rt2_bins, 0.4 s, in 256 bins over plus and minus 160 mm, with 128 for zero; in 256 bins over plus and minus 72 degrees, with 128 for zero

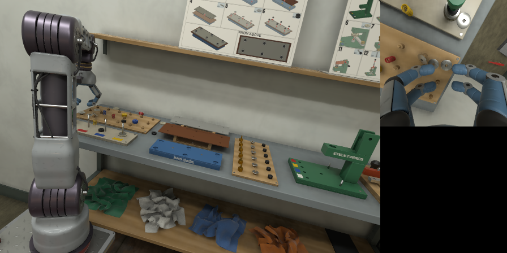R 658 180 42, -3 0 -100, -42 91 1, 29, tips 18 -23 131, 18 22 130, -18 22 130, -18 -22 130. Base. Camera -172 -417 379, 92 14 -36, 21 -97 15

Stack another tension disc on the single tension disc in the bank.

0 131 134 124 128 127 129 196 128 128 128 128 128 128 128 128 128 128 128 128 128 128 128
